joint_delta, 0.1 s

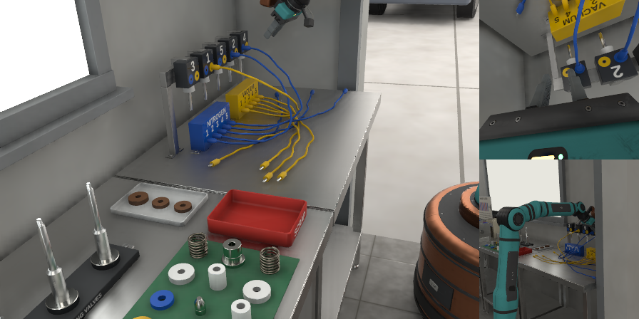R joints -18 5 91 -18 45 28, 827 192 1050, 67 -2 -74, 4 100 0, 31. Camera 89 1572 1349, 49 -76 -44, -85 -52 -6

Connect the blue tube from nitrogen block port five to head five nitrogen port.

R497468536409550657500
